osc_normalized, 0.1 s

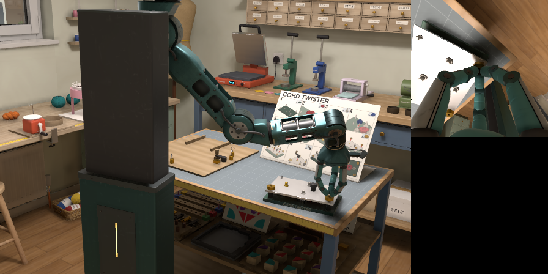R 285 -474 76, -1 0 -100, -100 6 1, 5, tips 0 -11 153, 9 5 152, -9 5 153. Base. Camera -1104 -643 651, 88 37 -29, 40 -92 2

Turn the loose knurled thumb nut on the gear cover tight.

[0.003, 0.003, -0.024, 0.007, -0.003, -0.015, 0.93, 0.000, 0.000, 0.000, 0.000, 0.000, 0.000, 0.000, 0.000, 0.000, 0.000, 0.000, 0.000]
